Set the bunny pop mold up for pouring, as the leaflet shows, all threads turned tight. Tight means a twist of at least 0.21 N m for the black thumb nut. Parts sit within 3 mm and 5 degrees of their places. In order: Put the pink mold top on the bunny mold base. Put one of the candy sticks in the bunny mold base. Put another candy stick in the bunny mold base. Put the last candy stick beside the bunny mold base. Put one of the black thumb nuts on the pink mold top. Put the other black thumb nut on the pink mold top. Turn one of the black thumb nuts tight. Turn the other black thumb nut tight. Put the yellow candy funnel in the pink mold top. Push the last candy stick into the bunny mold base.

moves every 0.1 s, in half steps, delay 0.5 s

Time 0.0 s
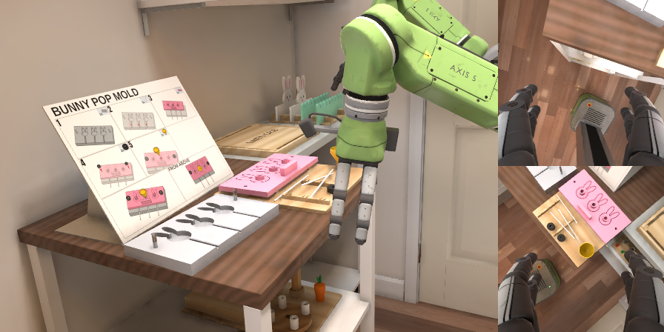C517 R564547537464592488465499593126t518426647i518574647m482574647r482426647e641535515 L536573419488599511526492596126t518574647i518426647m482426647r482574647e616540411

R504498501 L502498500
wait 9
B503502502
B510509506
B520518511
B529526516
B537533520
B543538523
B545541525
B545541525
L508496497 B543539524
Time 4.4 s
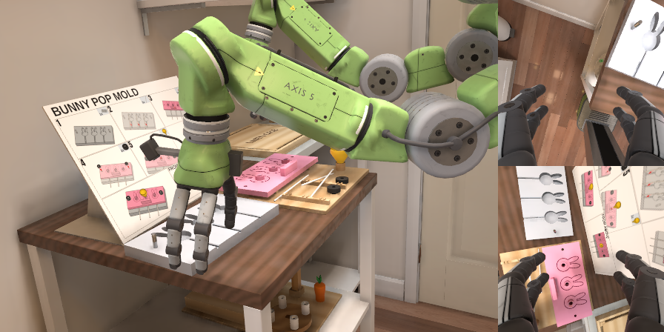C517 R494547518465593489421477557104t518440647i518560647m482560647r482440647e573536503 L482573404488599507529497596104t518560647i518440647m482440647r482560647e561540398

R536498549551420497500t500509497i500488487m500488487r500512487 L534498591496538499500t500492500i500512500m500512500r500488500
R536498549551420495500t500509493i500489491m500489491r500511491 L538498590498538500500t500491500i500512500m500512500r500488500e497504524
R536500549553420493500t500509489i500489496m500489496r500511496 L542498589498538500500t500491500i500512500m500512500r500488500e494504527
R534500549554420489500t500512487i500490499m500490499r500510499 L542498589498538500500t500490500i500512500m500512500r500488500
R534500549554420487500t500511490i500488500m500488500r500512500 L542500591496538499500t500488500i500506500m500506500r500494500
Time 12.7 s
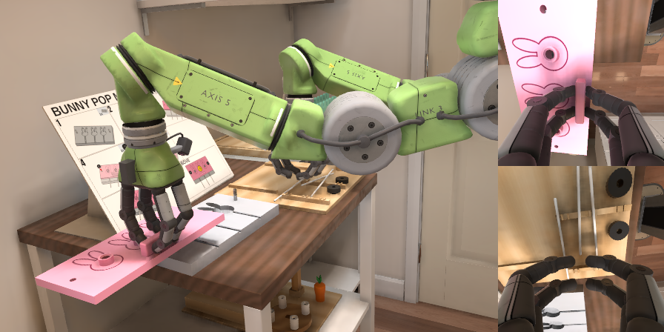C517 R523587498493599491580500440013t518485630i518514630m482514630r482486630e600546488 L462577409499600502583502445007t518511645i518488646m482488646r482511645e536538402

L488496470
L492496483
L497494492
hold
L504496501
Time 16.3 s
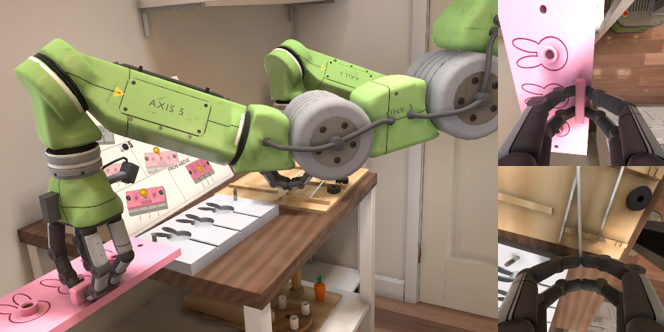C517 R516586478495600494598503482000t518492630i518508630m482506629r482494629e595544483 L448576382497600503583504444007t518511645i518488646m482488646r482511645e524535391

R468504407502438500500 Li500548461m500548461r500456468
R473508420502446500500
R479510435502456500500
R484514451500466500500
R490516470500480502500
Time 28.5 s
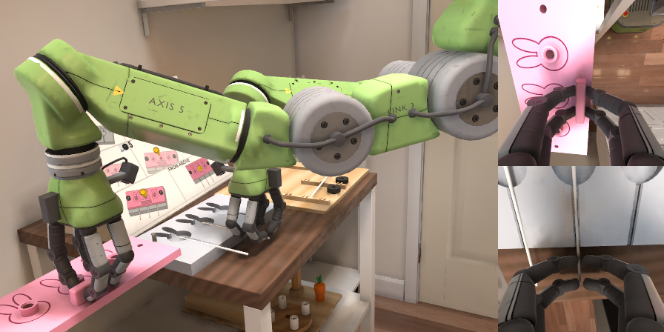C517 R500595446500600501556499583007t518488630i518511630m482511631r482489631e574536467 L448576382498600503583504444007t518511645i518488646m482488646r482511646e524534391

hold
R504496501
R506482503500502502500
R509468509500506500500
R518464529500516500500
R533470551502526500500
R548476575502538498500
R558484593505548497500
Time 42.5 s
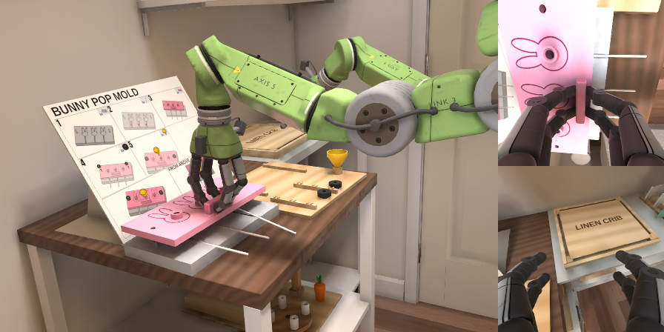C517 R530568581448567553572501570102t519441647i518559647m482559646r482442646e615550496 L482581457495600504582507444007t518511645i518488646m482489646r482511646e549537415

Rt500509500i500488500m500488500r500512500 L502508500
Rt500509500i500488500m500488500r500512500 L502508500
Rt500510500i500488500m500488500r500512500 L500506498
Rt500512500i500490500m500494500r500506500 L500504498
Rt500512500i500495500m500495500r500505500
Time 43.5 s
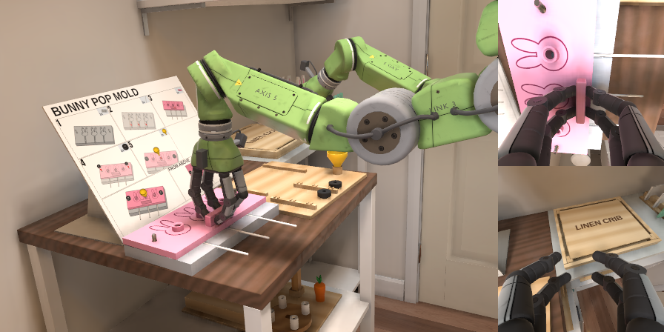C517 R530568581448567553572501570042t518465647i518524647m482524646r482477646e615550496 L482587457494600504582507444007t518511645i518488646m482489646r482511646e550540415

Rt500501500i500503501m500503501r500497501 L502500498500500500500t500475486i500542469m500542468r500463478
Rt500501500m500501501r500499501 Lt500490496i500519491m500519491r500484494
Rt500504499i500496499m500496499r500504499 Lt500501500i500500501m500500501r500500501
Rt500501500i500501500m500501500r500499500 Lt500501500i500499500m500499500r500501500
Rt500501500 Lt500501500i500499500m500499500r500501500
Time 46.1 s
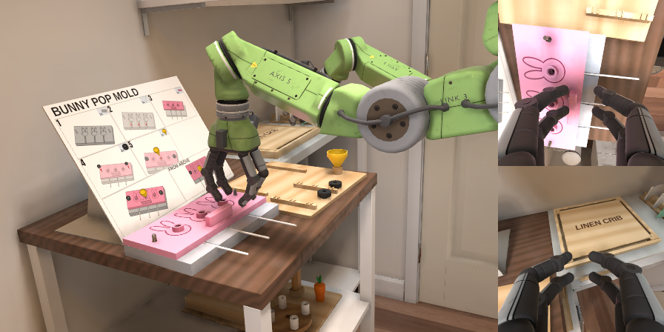C517 R530568581448567553572501570023t518480647i518519646m482520647r482480646e615550496 L493579463495600503588506453037t518526647i518474647m482474647r482526647e554536415

L589502555501474496500e517506521
L582506548499476496500e513504520
L571506542501480496500e511502520
L556508532500484498500e510498515
L543512524500486498500e508498513
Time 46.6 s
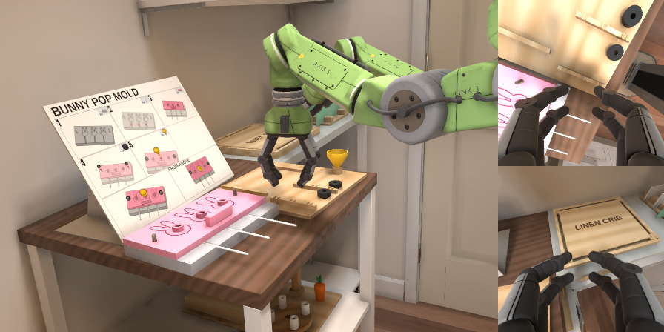C517 R530568582448567553572500570023t518480647i518519646m482520647r482480646e615548496 L520579480497600501598503479037t518526647i518474647m482474647r482526647e563535417

L530512516500490498500e505502509
L521512509e503504506
L512510504502498498500e502504502
L506508501e500504500
Le500502500
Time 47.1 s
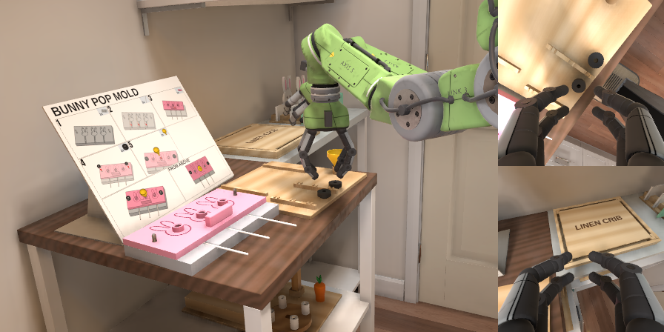C517 R530568582448567553572501570023t518480647i518519646m482520647r482480646e615547495 L538580491499600500600501497037t518526647i518474647m482474647r482526647e567535422

L502502498
L500502498
hold
hold
hold
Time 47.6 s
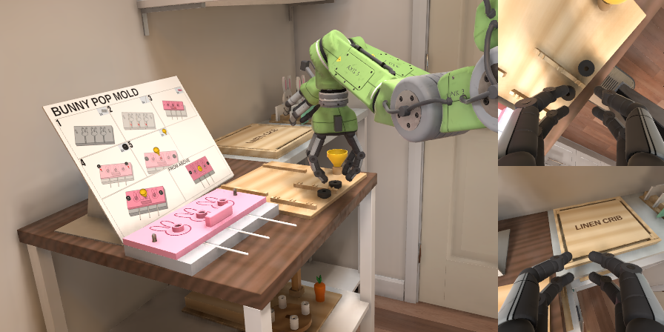C517 R530568582448567553572501570023t518480647i518519646m482520647r482480646e615547495 L543584494500600500600500502037t518526647i518474647m482474647r482526647e568536423

hold
hold
L501498496
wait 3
L496500497500510500500t500494500i500506500m500506500r500495500
L490500497500520500500
L486498496500532502500m500506500r500495500
L482498496500540502500t500496498i500506498m500506498r500494498
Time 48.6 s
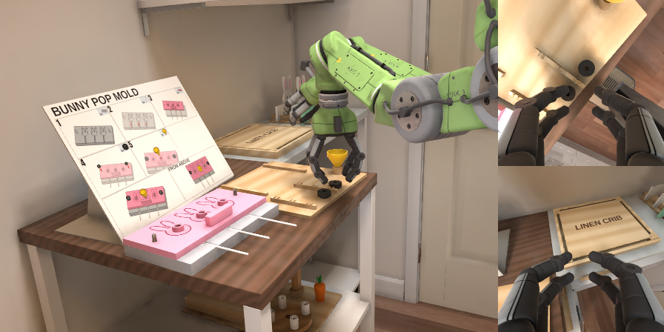C517 R530568582448567553572501570023t518480647i518519646m482520647r482480646e615547495 L543584494500600500600500502037t518526647i518474647m482474647r482526647e568536422

L480498495500540500500t500488496i500517494m500517494r500483494
L483500494500536500500t500499500i500501500m500501500r500499500
L488498496500528500500
L492498497500520500500t500506502m500492503
L496498497500514500500
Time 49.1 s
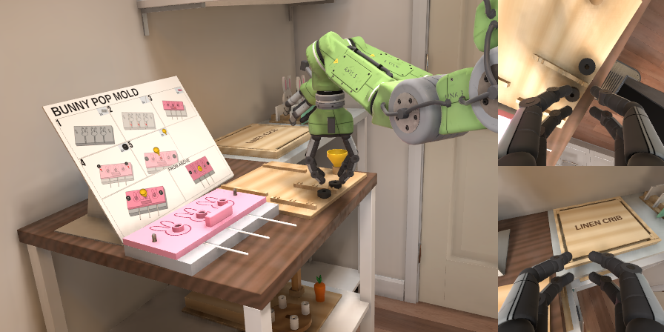C517 R530568582448567553572501570023t518480647i518519646m482520647r482480646e615547495 L541584494500600500599500484025t518520647i518479647m482479647r482521647e568537423

L498500498500508500500
L498500498500504500500
hold
hold
Re495510503 L501508496500504502500e500516500
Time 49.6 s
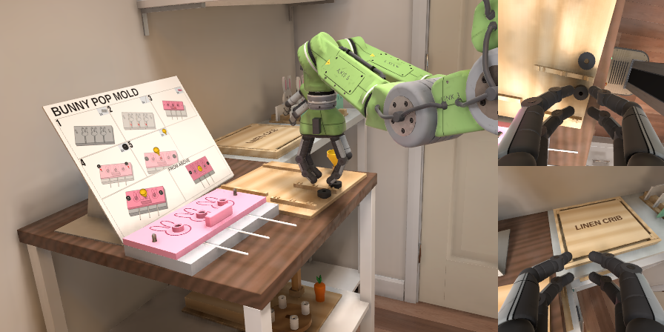C517 R530568582448567553572501570023t518480647i518519646m482520647r482480646e615547495 L537584493500600500590500457021t518519646i518482646m482482646r482519646e566538424

L501518494502508502500
L501526494502506500500
L501528496500504500500
L500526498500504500500
L500518498t500498500i500502500m500503500r500498500
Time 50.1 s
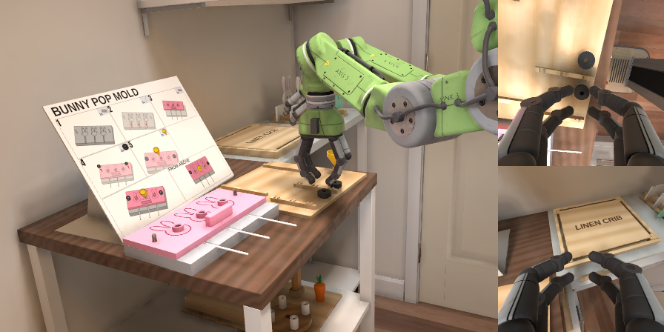C517 R530568582448567553572501570023t518480647i518519646m482520647r482480646e615547495 L536584493500600500589500454022t518519646i518481646m482481647r482519646e566538424

L500512498t500496500i500505500m500505500r500496500
L500508498t500496500m500505500
Lt500496500i500505500m500505500r500495500
Lt500496500i500505500m500505500r500496500
Lt500496500i500505500m500505500r500495500
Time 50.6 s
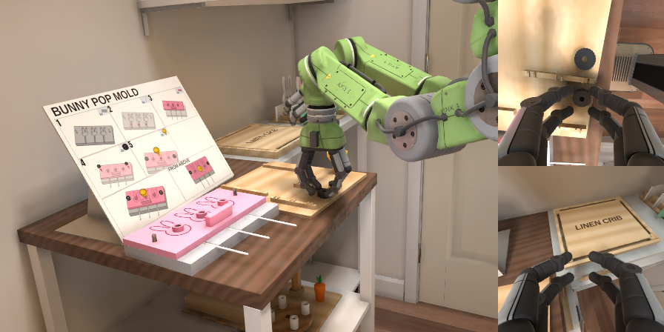C517 R530568582448567553572501570023t518480647i518519646m482520647r482480646e615548496 L536592493499600500586500450022t518519646i518481646m482481647r482519646e566543423

Lt500496500i500505500m500506500r500495500
Lt500496500i500505500m500506499r500495500
Lt500500501i500501500m500507499r500498500
Lt500499500i500502499m500503499
Lt500496498i500507497m500506497r500494497
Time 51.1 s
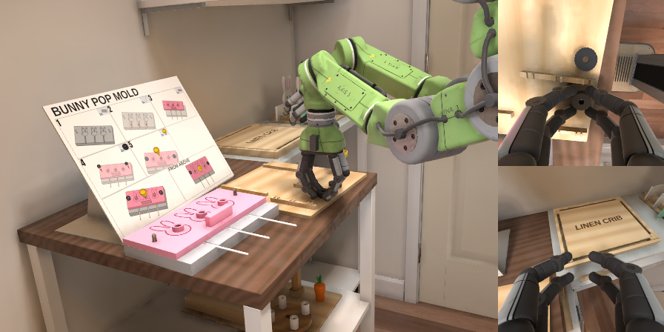C517 R530568582448567553572501570023t518480647i518519646m482520647r482480646e615548496 L536593493499600500586501450010t518513646i518487647m482486647r482514646e566544423

Lt500492496i500512495m500511495r500488495
Rt500501500 L502498498t500490495i500515493m500514493r500486493
R502498486499498496500 L502486498t500491496m500513494r500487494
R502496470495498491500 L501468496500498500500i500513494
R503496452492496487500 L489452488500490500500m500511496r500490496
R505496436487494480500 L474444480500480500500
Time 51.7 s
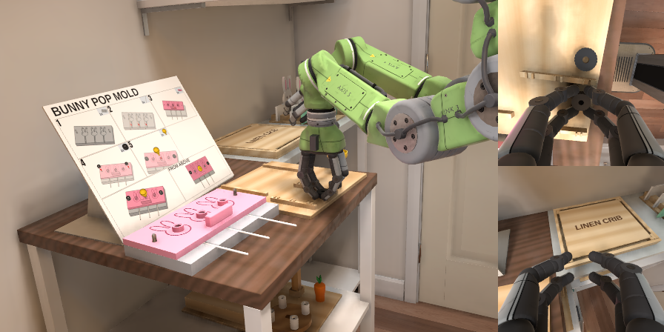C517 R530568582448567553572501570023t518480647i518519646m482520647r482480646e615548496 L536593493499600500586501450005t518511647i518490647m482490647r482511647e566544423

R507496416483494475500 L448448465500462500500
R510496400482492471500 L424460447500442500500m500510495
R515498387478490469500 L410474437500430500500
R522496380476488468500e491482491 L404486432500426500500e472486486
R527498377474488468500e487496492 L402494432500424500500e467502491
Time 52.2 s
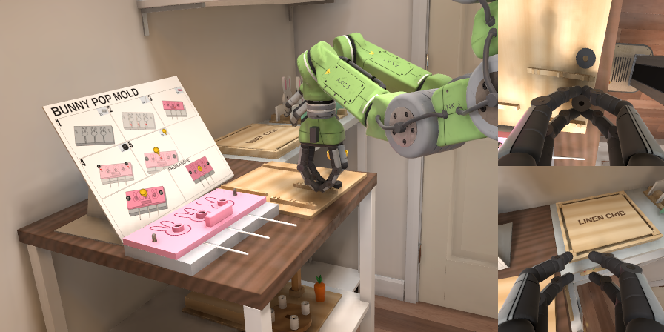C517 R531568576451572550570499571022t518481647i518519646m482520647r482480646e615547494 L535587492499600500588501453000t519507645i518494645m482494645r482507645e566541423

R527500377474488468500e487492492 L400496432500422500500e462500495
R529504379474488468500e491486491 L400498432500422502500e458494494
R528512383474488470500e497486490 L402500432498422502500e456492494
R526524397477490475500e497494495 L402500432498424502500e450484495
R522534414481492479500 L402498434500424502500
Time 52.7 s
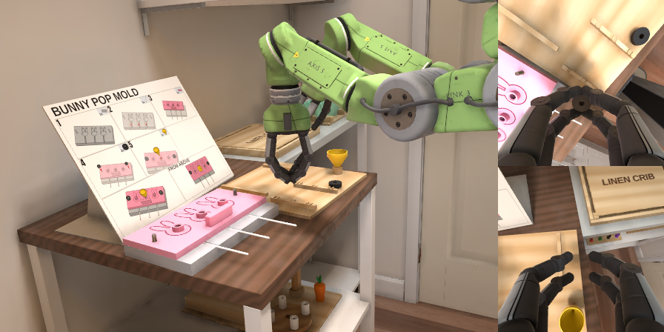C517 R535568548469590532563495577022t518481647i518519646m482520647r482480646e615541491 L515578478500600500600500505000t519507645i518494645m482494645r482508645e561534419

R517542438484494486500 L406500437500426502500
R512546459489496490500 L409502439500430502500
R507540477493496495500 L419502446499438504500
R506530489496498497500 L432504454497446504500
R505518495 L445506462498456502500
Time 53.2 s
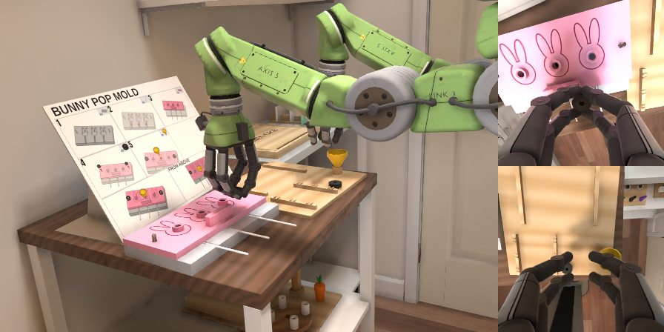C517 R542571516492599509554497584022t518481647i518519646m482520647r482480646e614540487 L487578460501600500570499571000t519507645i518494645m482494645r482508645e549532418

R502512498 L456508470500464502500
R502506500 L470510480499474504500
R502502500 L482510487500484502500
L491508493500492502500
L496506497500496502500
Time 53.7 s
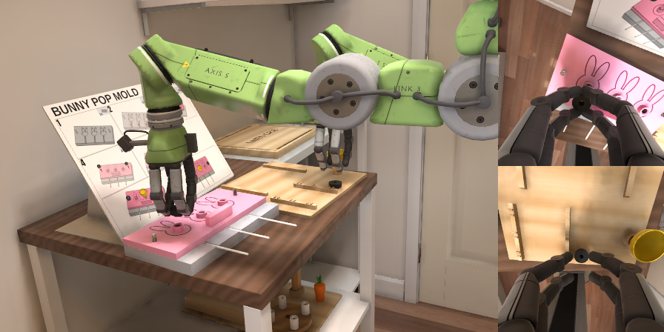C517 R545582506500600500550500587022t518481647i518519646m482520647r482480646e616543486 L463579444501600500515500599000t519507645i518494645m482494645r482508645e534526416

L500504500
L502502500
hold
hold
hold
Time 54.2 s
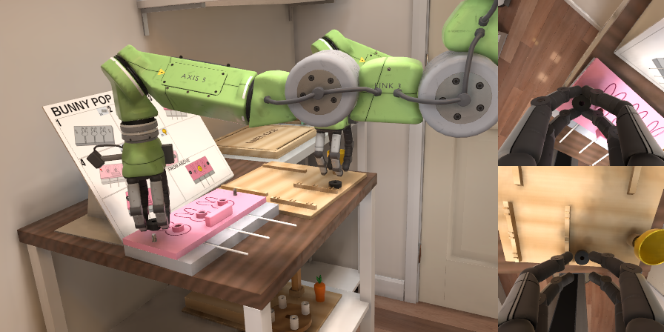C517 R545584505500600500550500587022t518481647i518519646m482520647r482480646e616545486 L455582439501600500493500600000t519507645i518494645m482494645r482508645e528525415

hold
hold
R504500501 L504498503
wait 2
R502500500
hold
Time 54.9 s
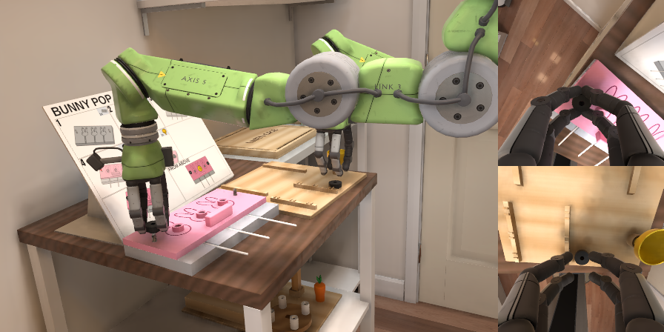C517 R545584505500600500550500587022t518481647i518519646m482520647r482480646e616545486 L455583439500600500492500600000t519507645i518494645m482494645r482508645e528525415

R502500500
R502508500
R504518501
R504526501
R502530500
R502526500
R502520500t500502500i500499500m500498500r500501500
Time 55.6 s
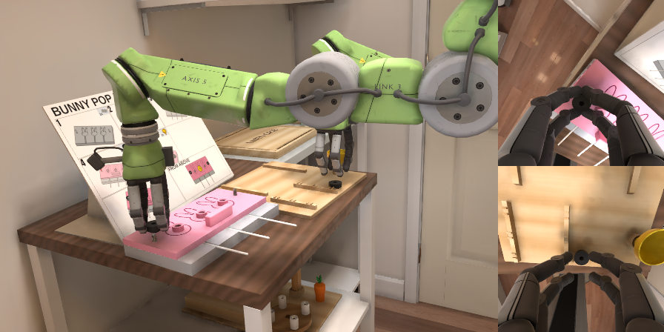C517 R545584506500600500550500587022t518481647i518519646m482520647r482480646e616545486 L455583439500600500492500600000t519507645i518494645m482494645r482508645e528525415

R502512500t500505500i500496500m500495500r500504500
R502508500t500504500
R502504500t500504500i500496500m500495500r500504500
Rt500505500i500496500m500495500r500504500
Ri500496500m500495500
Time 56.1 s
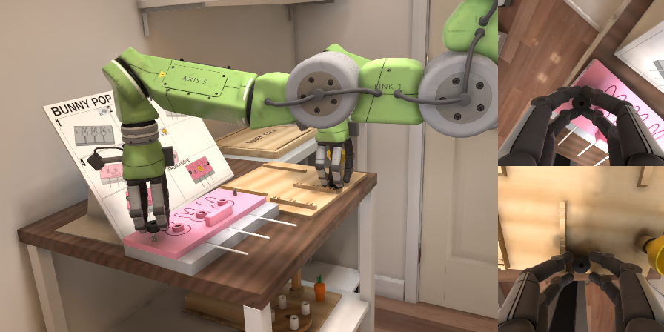C517 R545591506500600500550500587022t518481647i518519646m482520647r482480646e617549486 L455583439500600500492500600000t519507645i518494645m482494645r482508645e528525415

Rt500505500i500496500m500494499r500504500
Rt500505500i500496500m500493499r500504500
Rt500505500i500496500
Rt499500500i500501500m500497500r500499500
Rt500502498i500495498m500494497r500504498
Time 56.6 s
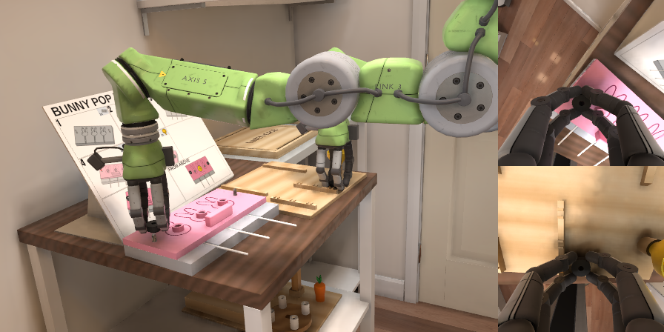C517 R545593506500600500550500587010t518488647i518514646m482515647r482486646e617550486 L455583439500600500492500600000t519507645i518494645m482494645r482508645e528525415

Rt500506497i500490496m500489495r500509496
Rt500509495i500487494m500486493r500513494
Rt500508497m500487495
R502486498i500490496r500510496
R502470498
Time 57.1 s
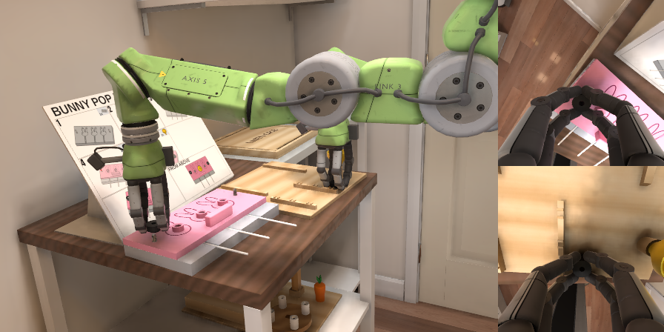C517 R545593506500600500550500587004t518492647i518512647m482513647r482488646e617550486 L455583439500600500492500600000t519507645i518494645m482494645r482508645e528525415

R488456496500494500500
R469450492500484500500t499507497m500490496
R440456482500472500500
R415468474500462500500
R397478470500454500500
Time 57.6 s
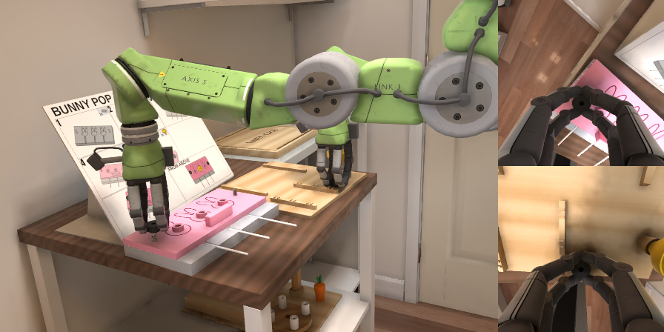C517 R545592506500600500550500587000t519495645i518507645m482507645r482492644e617550486 L455583439500600500492500600000t519507645i518494645m482494645r482508645e528525415

R389488469500450502500
R391494467500452502500
R397496468500454502500
R409498471499458504500
R422500477497462504500
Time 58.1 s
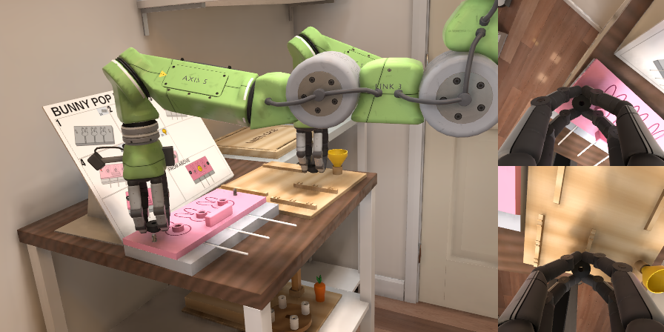C517 R533581502501600500532500595000t519495646i518508645m482507645r482493644e605541487 L455582439500600500492500600000t519507645i518494645m482494645r482508645e528525415

R436502483497470504500
R448504485499476504500 L504498501
R463504489499482504500
R477504493499488504500
R486506496500492502500
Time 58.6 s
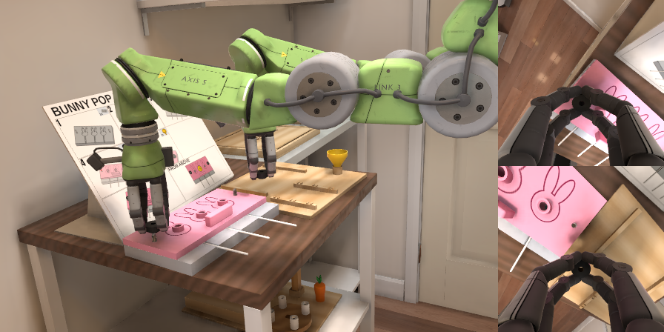C517 R501580493502600500485500599000t519495646i518508645m482507645r482493644e578533487 L455583439500600500492500600000t519507645i518494645m482494645r482508645e528525415

R494504499
R498502500500498502500
hold
R502500500
hold
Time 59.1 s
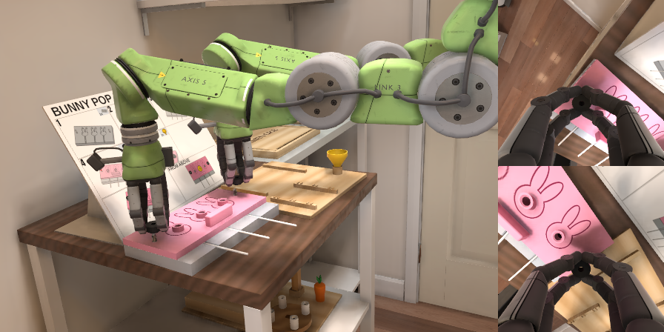C517 R490581490501600500468500595000t519495646i518508645m482507645r482493644e567527486 L455583439500600500492500600000t519507645i518494645m482494645r482508645e528525415

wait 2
R504502501 L502502500
R504508503 L502506500e496512501
R504510503 L502508498
R502510500 L502508498
R502508500 L502508500
R504510501 L504508501
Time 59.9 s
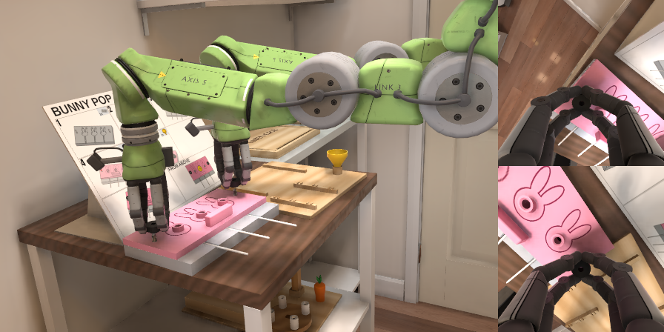C517 R488582490500600500466500594000t519495646i518508645m482507645r482493644e566527486 L455583439500600500492500600000t519507645i518494645m482494645r482508645e528525415

R504506501 L504504501
R504502501 L504502501
hold
hold
hold
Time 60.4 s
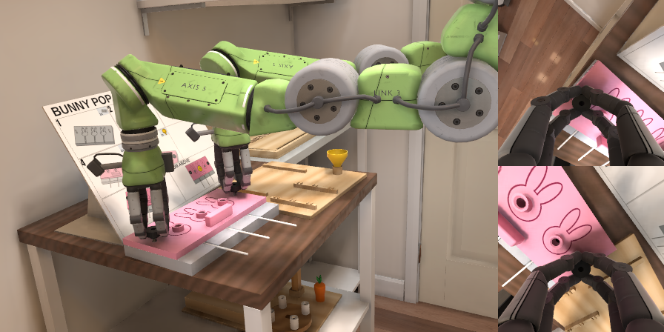C517 R488585490500600500466500594000t519495646i518508645m482507645r482493644e566529486 L455585439501600500492500600000t519507645i518494645m482494645r482508645e528528414

hold
hold
R504496503
hold
hold
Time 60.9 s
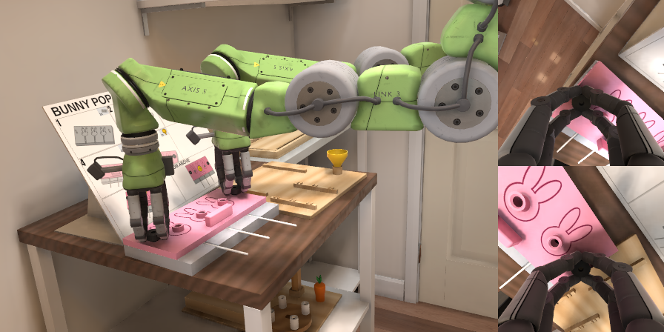C517 R488586490500600500466500594000t519495646i518508645m482506645r482493645e566530486 L454586439500600500492500600000t519507645i518494645m482495645r482507645e528528414

R504496503502526500500 L504496501500528502500
R504496503502558500500 L504496503500558502500
R504496503500588500500e496486501 L504498503500586502500
R504496503500608500500e496480501 L504498503500606500500e494518501
R504496503500616500500 L504498503500616500500
R503496505500616500500 L503496505500618500500
R503496505500618500500 L503498505500618500500
R505496505500620500500 L503498505500618500500
R505496505500618500500 L503496505500618500500
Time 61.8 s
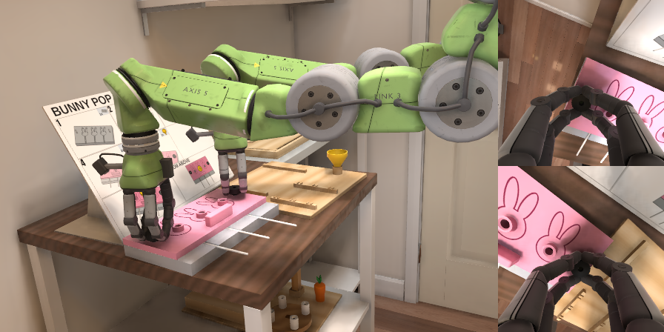C517 R488586490500600500505500600000t519495646i518507645m482506645r482493645e566530486 L454586439499600500531500595000t519507645i518494645m482495645r482507645e528530414

R503496505500618500500 L505496505500618500500
R503496505500620500500 L505498505500618500500
R505496505500618500500 L505498505500618500500
R505496505500618500500 L507496505500618500500
R505496505500618500500 L507496505500618502500
